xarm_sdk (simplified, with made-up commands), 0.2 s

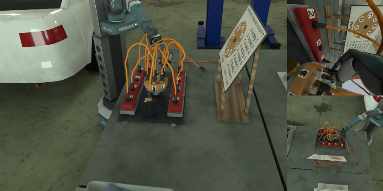R 869 -291 1008, 39 -70 -60, 88 46 4, 3, tips 15 33 123, 16 57 125, 7 45 63. Base. Camera 1786 -1186 1660, -65 52 -55, 66 75 -7
arm.set_servo_cartesian([868.8, -291.0, 1007.9, 176.4, 53.1, 114.8])
arm.set_gripper_position(24)
arm.move_thumb(14.7, 33.4, 123.3)
arm.move_index(16.0, 57.2, 125.0)
arm.move_middle(6.9, 45.0, 62.8)
base.move(0.0, 0.0, 0.0)

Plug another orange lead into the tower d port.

arm.set_servo_cartesian([868.7, -290.8, 1007.8, 176.4, 53.0, 114.8])
arm.set_gripper_position(0)
arm.move_thumb(21.7, 64.4, 109.3)
arm.move_index(22.3, 28.6, 109.9)
arm.move_middle(6.9, 45.1, 62.8)
